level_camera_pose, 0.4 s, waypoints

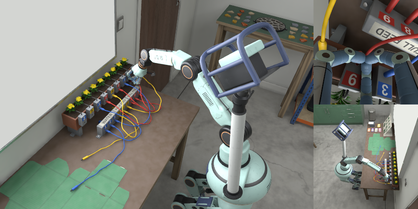R -60 1114 1504, -35 91 21, -51 0 -86, 0, tips 0 -9 132, 4 3 134, -6 5 133. Base. Camera 1228, 5 65 75, 100 -8 0
R485779626465591521449500414000t500500500i500500500m500500500 B500500500

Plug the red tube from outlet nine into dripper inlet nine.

R490778624470593518448500415024t500520483i473483469m522486474
